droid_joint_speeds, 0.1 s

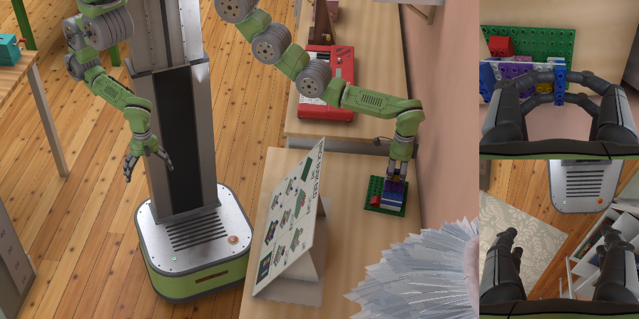R joints -22 -63 27 129 36 -112 -32, 158 -167 774, 1 0 -100, 0 100 0, 126, tips 18 -74 147, 18 74 147, -18 74 147, -18 -74 147. L joints 44 42 3 44 145 109 64, 486 582 776, 0 0 -100, -80 61 -1, 11, tips 19 14 130, 18 -12 130, -18 -13 129, -18 14 129. Torso joints 696. Base. Camera 1577 -360 2109, -69 25 -68, 36 93 -2

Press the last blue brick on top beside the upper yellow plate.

[0.00, 0.00, 0.00, 0.00, 0.00, 0.00, 0.00, 0.00, 0.000, 0.000, 0.000, 0.000, 0.000, 0.000, 0.000, 0.000, 0.000, 0.000, 0.000, 0.000, 0.00, 0.00, 0.00, 0.00, 0.00, 0.00, 0.00, 1.00, 0.000, 0.000, 0.000, 0.000, 0.000, 0.000, 0.000, 0.000, 0.000, 0.000, 0.000, 0.000, 0.000, 0.000, 0.000, 0.00]
